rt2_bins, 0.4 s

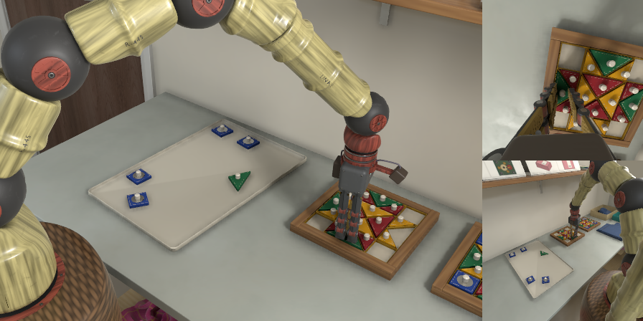R 677 -172 48, 0 0 -100, 89 46 0, 23. Base. Camera -62 -757 832, 51 66 -56, 80 -61 1

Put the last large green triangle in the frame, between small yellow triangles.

0 124 150 150 128 128 124 210 128 128 128
